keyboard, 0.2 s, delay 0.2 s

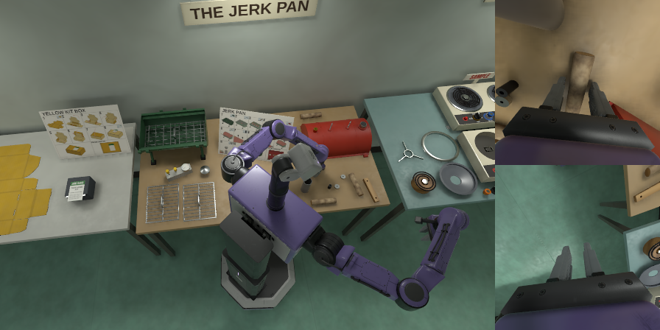R 755 1268 360, 0 100 0, 6 0 100, 25. L 385 1567 823, 0 100 0, -51 0 86, 46. Base. Camera 1591, 0 88 48, 100 0 0

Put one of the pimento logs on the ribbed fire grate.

L> r1 w1 x45
